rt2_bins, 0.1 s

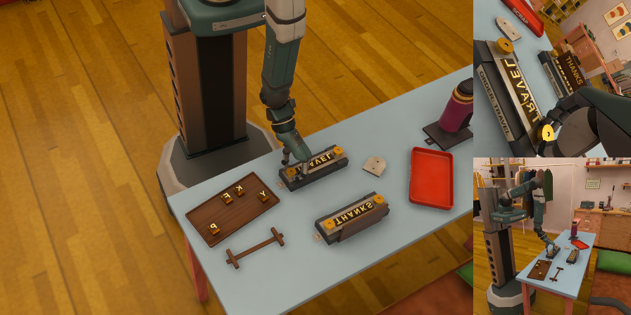R 496 39 772, 9 -22 -97, 93 38 0, 23, tips 15 26 125, 24 63 126, 7 64 126. Camera 1162 -397 1894, -55 22 -80, 38 92 -1

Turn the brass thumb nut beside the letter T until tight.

0 128 128 128 128 128 128 239 129 136 125 127 124 127 128 124 126
